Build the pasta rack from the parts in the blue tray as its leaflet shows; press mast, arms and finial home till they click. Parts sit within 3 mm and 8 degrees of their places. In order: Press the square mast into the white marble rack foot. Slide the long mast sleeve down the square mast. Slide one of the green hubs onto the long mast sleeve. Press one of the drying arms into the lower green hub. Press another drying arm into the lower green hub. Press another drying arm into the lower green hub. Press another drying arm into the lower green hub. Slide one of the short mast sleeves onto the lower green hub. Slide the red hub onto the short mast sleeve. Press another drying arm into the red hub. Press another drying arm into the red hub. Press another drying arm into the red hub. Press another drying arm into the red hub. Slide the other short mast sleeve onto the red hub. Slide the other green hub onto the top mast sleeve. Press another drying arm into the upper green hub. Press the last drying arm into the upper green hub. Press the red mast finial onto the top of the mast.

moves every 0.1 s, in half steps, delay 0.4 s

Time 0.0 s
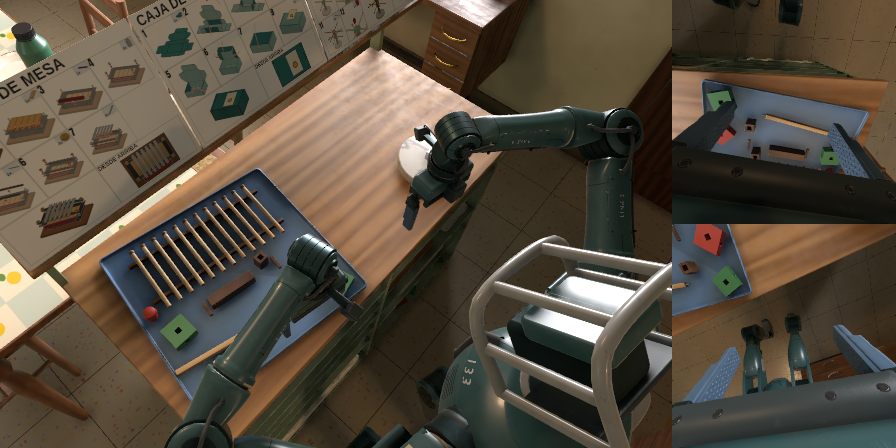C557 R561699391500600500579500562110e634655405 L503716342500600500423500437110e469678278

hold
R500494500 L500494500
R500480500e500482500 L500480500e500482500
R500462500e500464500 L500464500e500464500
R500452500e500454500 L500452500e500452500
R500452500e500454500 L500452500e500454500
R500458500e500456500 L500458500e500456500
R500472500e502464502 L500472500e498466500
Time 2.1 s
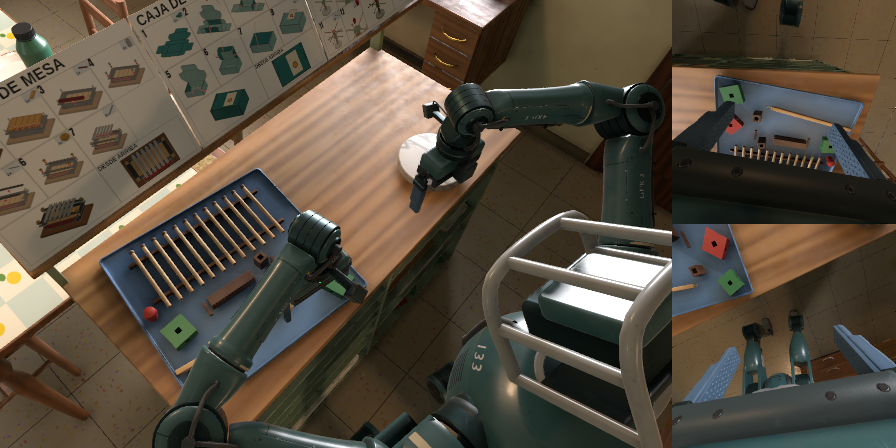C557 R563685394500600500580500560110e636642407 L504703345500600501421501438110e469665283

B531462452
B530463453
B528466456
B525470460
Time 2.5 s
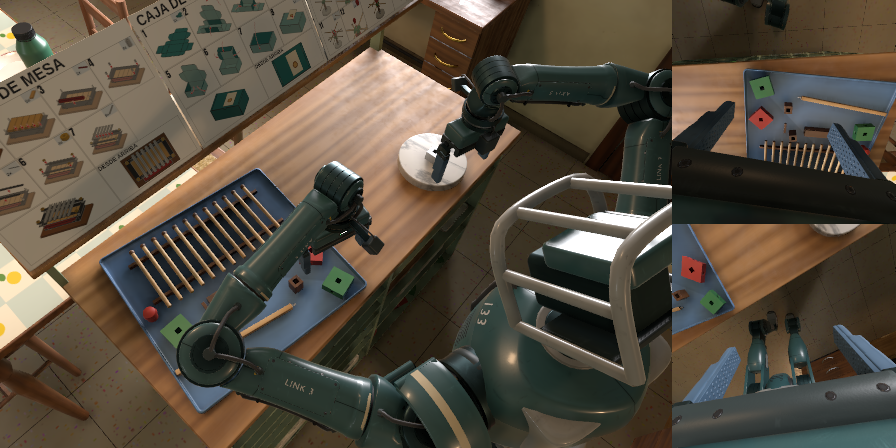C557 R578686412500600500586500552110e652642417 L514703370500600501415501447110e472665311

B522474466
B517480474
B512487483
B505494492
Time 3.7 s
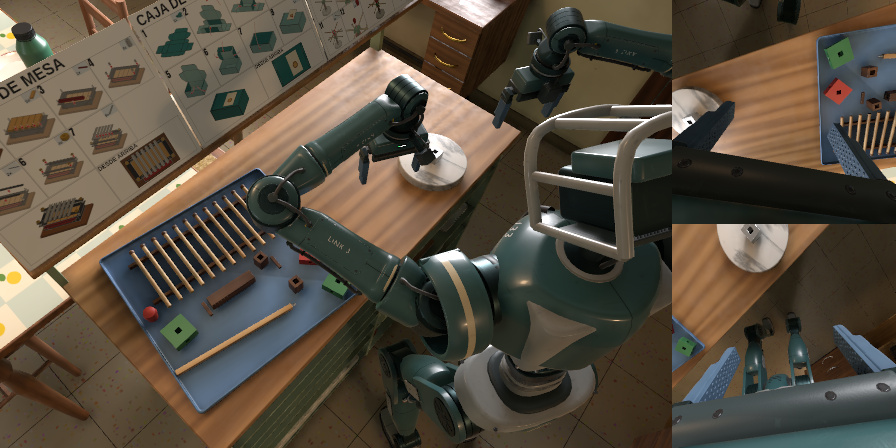C557 R613685444500600500595500531110e686642433 L542703417500600500406500467110e488665369

B505494492
B506493491
B507493491
B507493490
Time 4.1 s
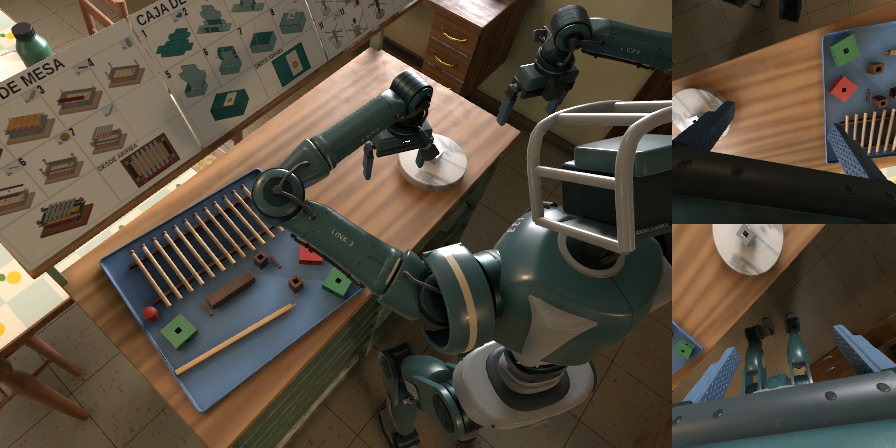C557 R616686446500600500595500530110e689642433 L544703420500600500405500468110e489665373

B507492490
B507492489
B507492489
B507492489
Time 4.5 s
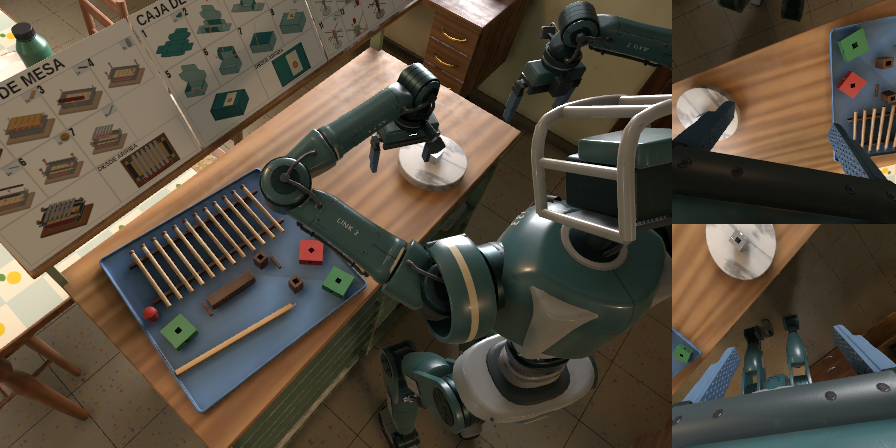C557 R621686449500600500596500528110e693642435 L548703425500600500404500471110e492665379

B507491489
B507491489
B507492489
B507492489
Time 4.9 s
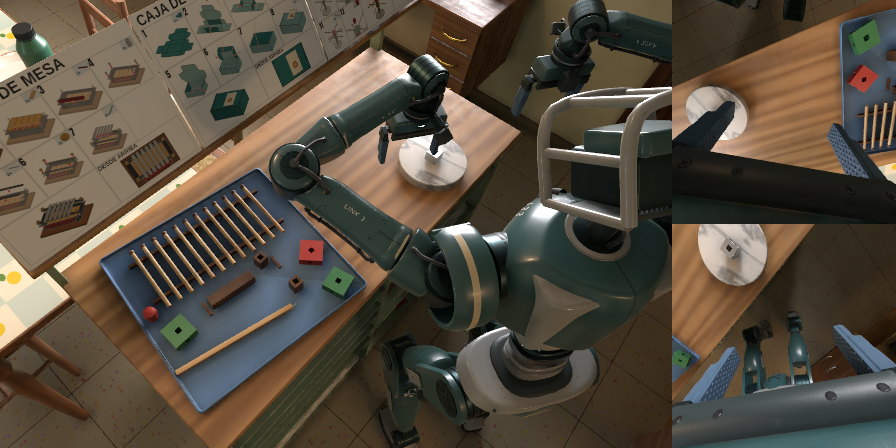C557 R626686453500600500597500525110e698642436 L552703430500600500404500473110e495665387

B507492490
B507493490
B506493491
B506494491
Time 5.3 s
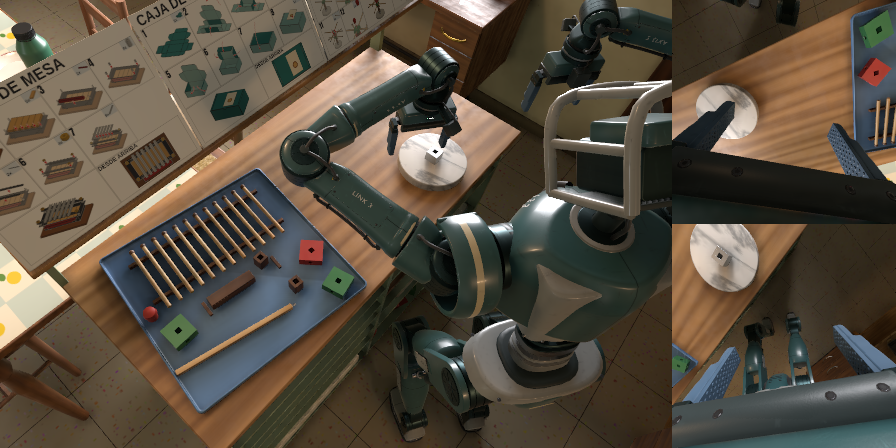C557 R632686456500600500598500522110e704642437 L558703436500600500403500476110e499665395

B505494493
B504495493
B504495494
B503496495
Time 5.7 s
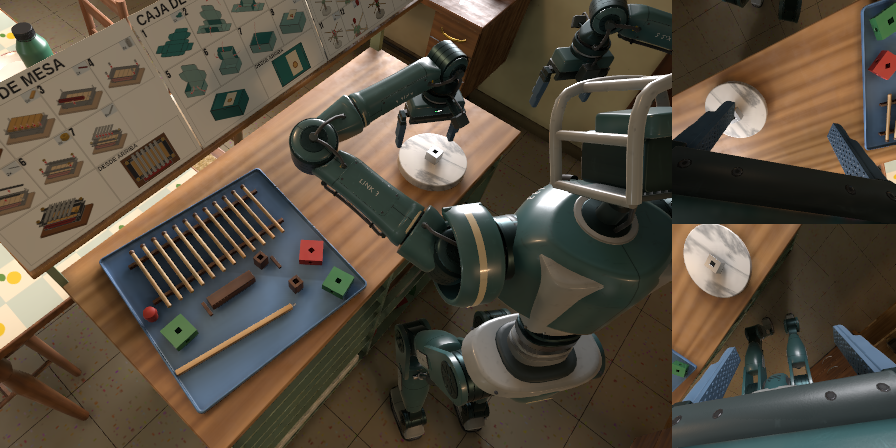C557 R637686459500600500598500519110e709642438 L563703442500600500402500479110e503665402

B503497496
hold
B501499498
hold
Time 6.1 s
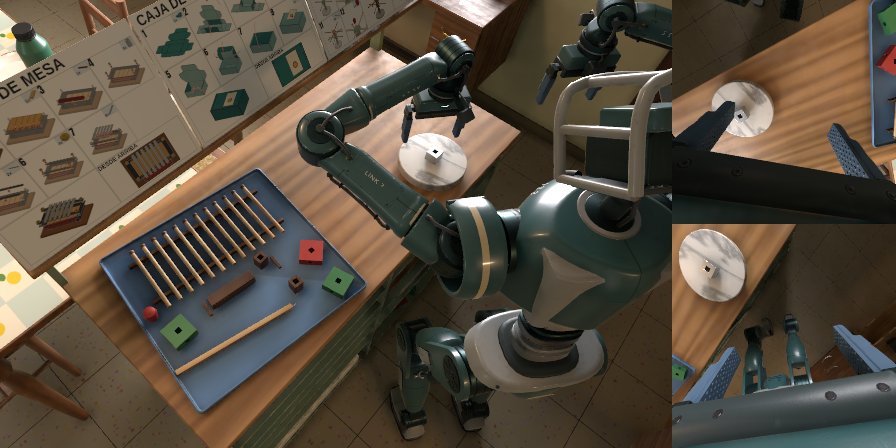C557 R642686461500600500599500517110e712642439 L567703446500600500402500482110e506665406

B501499499
hold
B501499498
B502498497
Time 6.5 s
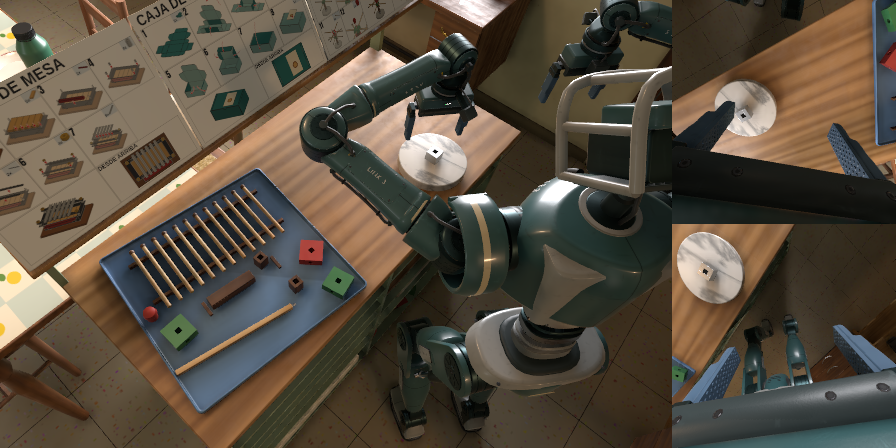C557 R643686462500600500599500516110e713642439 L568703447500600500402500482110e507665408

B503497496
B503497496
B503497496
B503496496
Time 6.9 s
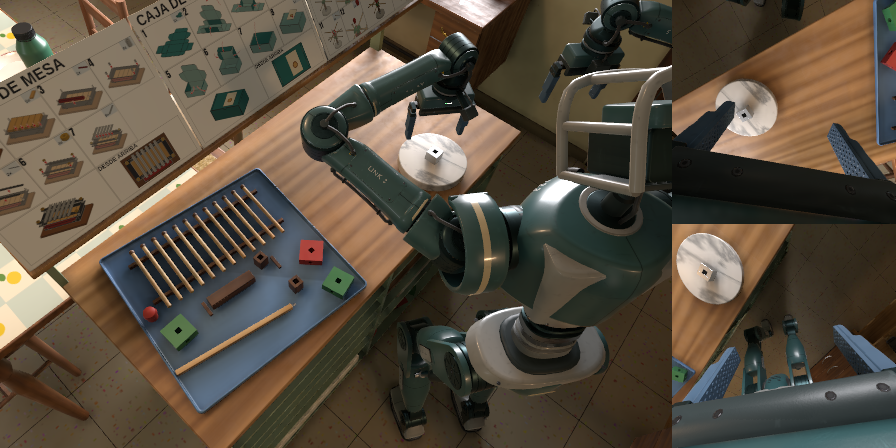C557 R644686463500600500599500516110e714642439 L569703448500600500401500483110e507665409

B503496495
B503496494
B504496494
B504496495
